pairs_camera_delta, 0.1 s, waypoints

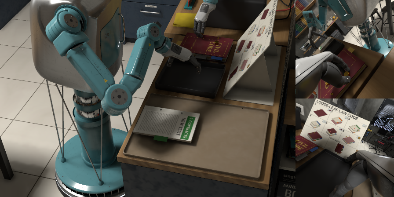R 139 -123 1792, 16 53 83, 94 17 -29, 96, tips 15 -12 123, 21 106 124, 4 106 125. L 239 -296 2089, 5 77 64, 48 -58 65, 10, tips 13 -35 123, 24 -58 124, 6 -61 124. Base. Camera 1143, -5 -78 -63

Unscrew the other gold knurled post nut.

R: position x=+0 y=+0 z=+0 | L: position x=+0 y=+0 z=-1 rotation rx=-1.4 ry=-11.8 rz=-10.1 grip=-10 thumb thumb_x=+4 thumb_y=-9 thumb_z=-2 index index_x=-1 index_y=+4 index_z=-2 middle middle_x=+0 middle_y=+5 middle_z=-1 | base forward=+1 left=+0 turn_left=+0.0
